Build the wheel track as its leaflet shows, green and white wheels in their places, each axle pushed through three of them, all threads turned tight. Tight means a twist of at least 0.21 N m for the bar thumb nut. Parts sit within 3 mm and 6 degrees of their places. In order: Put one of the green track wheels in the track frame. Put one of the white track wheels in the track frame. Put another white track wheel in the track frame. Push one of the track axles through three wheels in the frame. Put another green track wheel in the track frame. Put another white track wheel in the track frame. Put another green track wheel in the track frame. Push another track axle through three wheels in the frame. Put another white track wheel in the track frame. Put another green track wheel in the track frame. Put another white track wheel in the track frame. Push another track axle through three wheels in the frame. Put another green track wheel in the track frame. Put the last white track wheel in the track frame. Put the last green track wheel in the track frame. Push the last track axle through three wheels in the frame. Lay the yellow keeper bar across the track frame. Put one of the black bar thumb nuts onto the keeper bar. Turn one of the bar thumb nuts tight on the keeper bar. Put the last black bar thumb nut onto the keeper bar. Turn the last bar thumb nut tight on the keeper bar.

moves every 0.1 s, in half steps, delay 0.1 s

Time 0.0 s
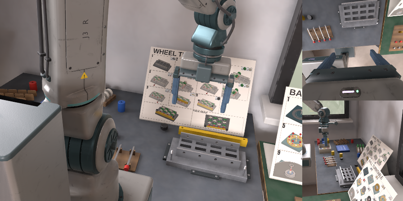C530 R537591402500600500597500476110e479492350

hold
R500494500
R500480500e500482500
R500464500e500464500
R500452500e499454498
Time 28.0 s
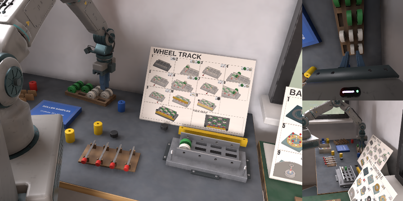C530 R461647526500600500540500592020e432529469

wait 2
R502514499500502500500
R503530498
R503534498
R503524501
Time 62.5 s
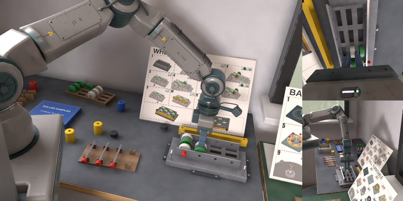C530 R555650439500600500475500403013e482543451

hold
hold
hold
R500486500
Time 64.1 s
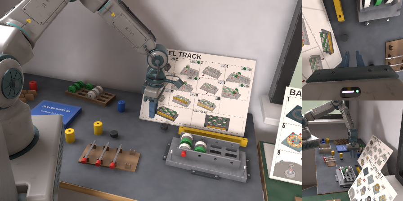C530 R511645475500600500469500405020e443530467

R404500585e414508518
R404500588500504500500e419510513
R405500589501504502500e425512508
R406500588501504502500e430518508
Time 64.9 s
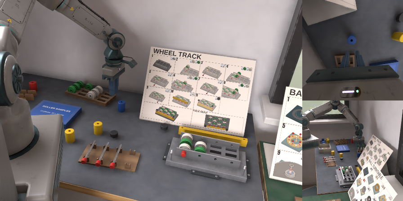C530 R470645512500600499464499407020e410536472

R410500593e457540506
R410500593500504500500
R414502589
R431510571
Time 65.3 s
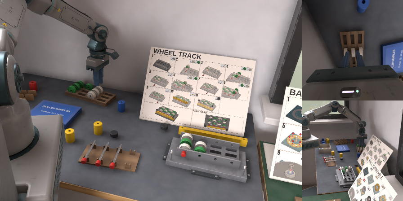C530 R451645532500600499461499408020e401544473

R456516546503502501500
R477512524
hold
hold
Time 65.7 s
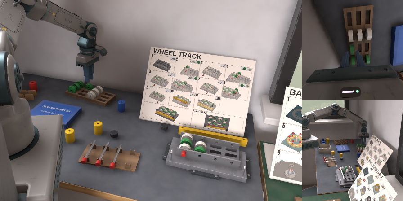C530 R440647543500600500459500409020e399551475

hold
hold
hold
hold
R502516499
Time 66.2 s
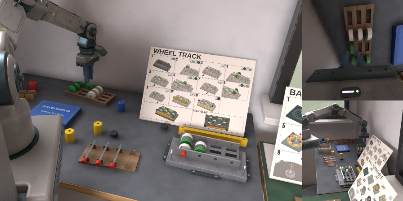C530 R440647543500600500460500409020e399551475

R503530501
R503534501498500501500
R501526502
hold
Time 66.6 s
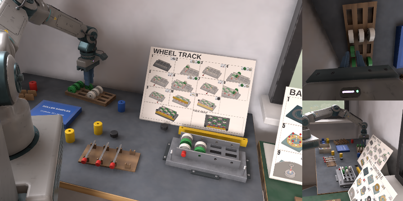C530 R441653543500600499460499409020e400554476

R499504498
hold
R500500500500500500486
hold
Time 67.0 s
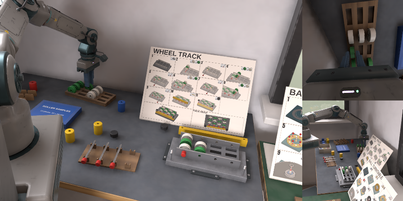C530 R441654543500600499460499409020e401555476

hold
hold
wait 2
R500484500
R502464499
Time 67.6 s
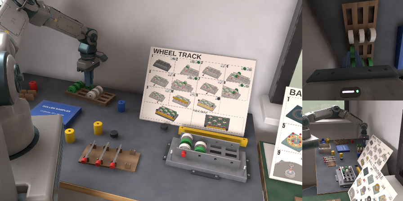C530 R441654543500600499459499409013e401556476

R509432492e488458488
R522416479
R551438452500498500500
R580474425499496498500
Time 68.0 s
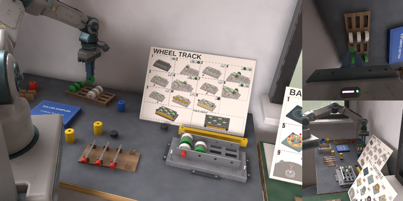C530 R444639540500600500460500408013e399547474

R595496411500496500500
R598498407500496500500e535462492
R598500407499496498500
R599500406499496498500
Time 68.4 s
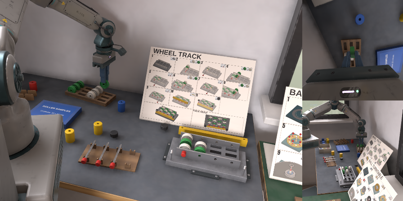C530 R464638521500600500463500407013e405536471

R599500409498496501500
R601498409498496501500
R601500409500496500500
R601500412500496500500e572488491
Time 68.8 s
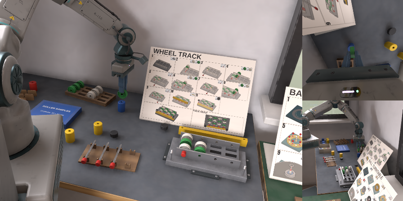C530 R485638502500600500466500406013e418530470

R602500414500496500500e575496492
R605500414499496498500e580498488
R606500416499496498500e585500485
R606500416500496500500e587506481
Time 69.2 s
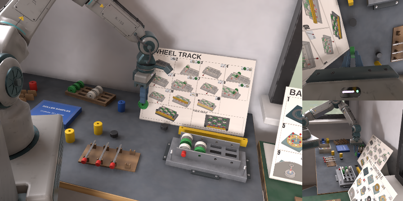C530 R507638484500600500468500405013e435528468

R607500418500496500500e590510478
R608500419500496500500e592514474
R609498421500496500500e592518469
R609500421501496497500e591522465
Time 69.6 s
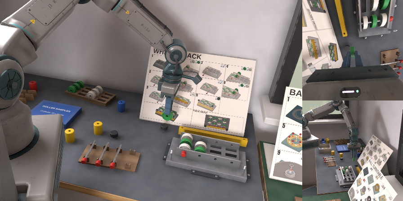C530 R530638466499600500471500404013e454530463

R608500419501496497500e591528460
R603502423500496500500
R581510441500496500500
R554520462
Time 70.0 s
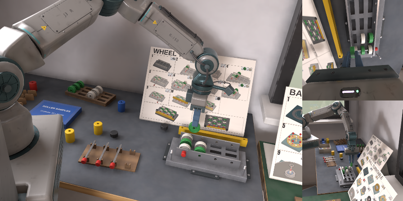C530 R552639450499600500474500403013e473536455

R524528483
R507532496
R500524500
hold
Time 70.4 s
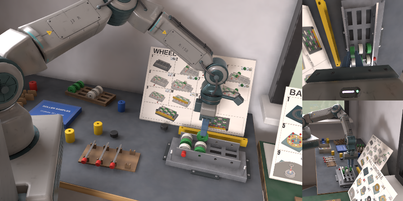C530 R557645447500600500475500403013e481541452

hold
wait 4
R500502500
R501508502
R500510500
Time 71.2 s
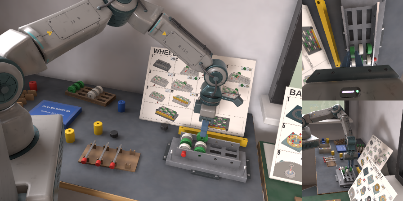C530 R557645447500600500475500403013e481542452

R500510500
R500510500
R500510500
R500506500
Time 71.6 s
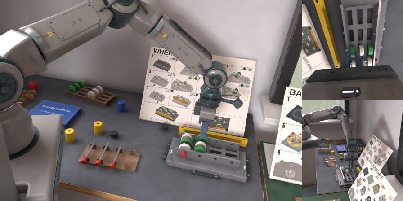C530 R557647447500600500475500403013e481544452

hold
hold
R500506500
R500512500500500500510
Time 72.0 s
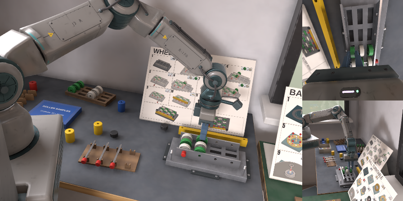C530 R557648447500600500475500403013e482544452

R500510500500500500507
hold
hold
hold
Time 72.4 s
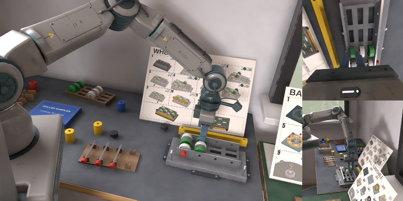C530 R557650447500600500475500403020e482545452

hold
R500486500
R491474496500504500500
R455472481500526504500e471466511
R413482462499550510503e457458517
